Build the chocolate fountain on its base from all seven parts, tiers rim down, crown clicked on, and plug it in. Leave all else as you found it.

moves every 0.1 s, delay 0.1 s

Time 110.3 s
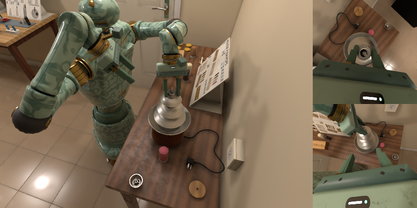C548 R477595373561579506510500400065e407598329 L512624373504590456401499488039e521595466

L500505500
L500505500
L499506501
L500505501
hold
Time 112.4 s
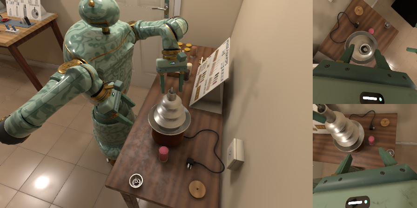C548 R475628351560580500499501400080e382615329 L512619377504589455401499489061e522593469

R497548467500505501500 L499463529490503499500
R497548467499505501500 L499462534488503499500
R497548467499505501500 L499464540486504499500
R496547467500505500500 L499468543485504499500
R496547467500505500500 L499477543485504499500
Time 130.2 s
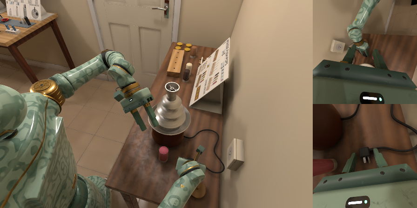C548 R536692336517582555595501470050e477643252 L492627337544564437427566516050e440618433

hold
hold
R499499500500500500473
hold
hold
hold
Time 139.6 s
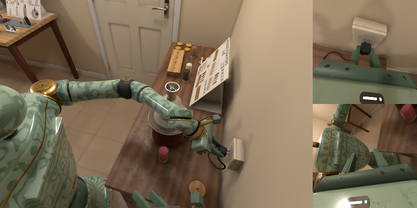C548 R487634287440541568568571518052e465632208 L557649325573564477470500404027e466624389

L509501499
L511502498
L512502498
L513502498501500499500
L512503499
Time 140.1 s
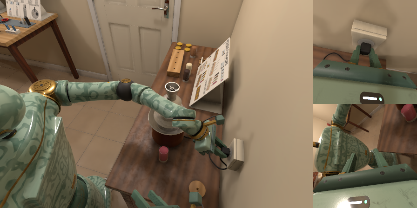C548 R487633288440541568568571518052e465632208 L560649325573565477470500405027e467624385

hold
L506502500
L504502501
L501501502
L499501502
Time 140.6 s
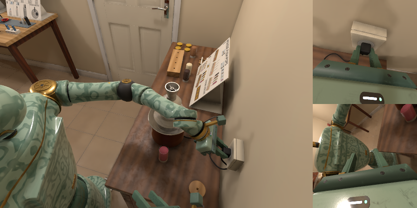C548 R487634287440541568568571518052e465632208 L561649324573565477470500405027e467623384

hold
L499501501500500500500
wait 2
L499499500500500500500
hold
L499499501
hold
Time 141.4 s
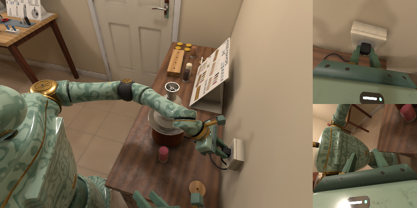C548 R488634288439541568568571518052e465632208 L560649324573564477470500405027e467624385

L499499500
hold
hold
hold
L499499500500500500533
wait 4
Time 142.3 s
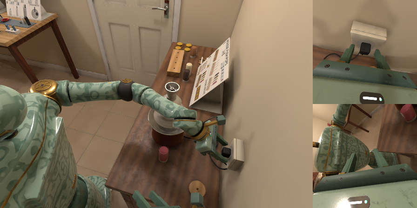C548 R488634288439541568568571518052e465632208 L560649324573564477470500405060e467624385

L497498502
L493496503
L488491505
L482486506501499500500
L475479507
L469473508
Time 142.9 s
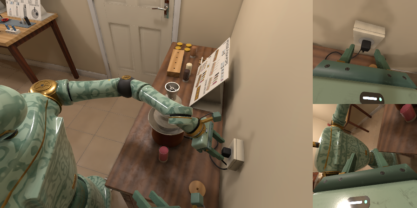C548 R488634288439541568568571518052e465632208 L556646326573564478471501404060e466622390

L466470510
L465470510
L471475508
L479482506
L487489504
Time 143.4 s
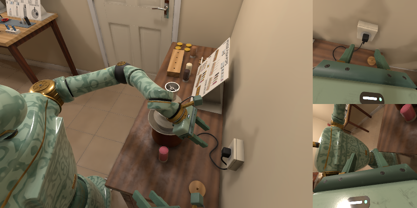C548 R488634288440541568568571518052e465632208 L540631331574564478471501404060e462613403

hold
hold
hold
hold
hold
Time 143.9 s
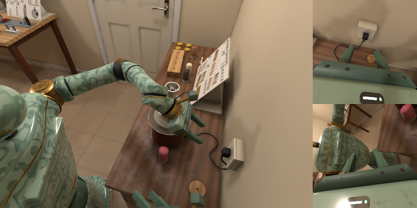C548 R488634288439541568568571518052e465632208 L537629332573565478471501404060e461612404

hold
hold
hold
hold
hold
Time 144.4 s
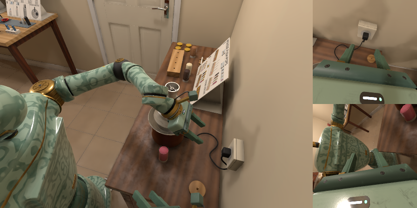C548 R488634288440541568568571518052e465632208 L537629332573565478471501404060e461612404

hold
hold
hold
hold
hold
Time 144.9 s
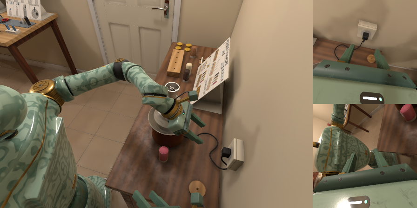C548 R488634288440541568568571518052e465632208 L537629332573565478471501404060e461612404

done
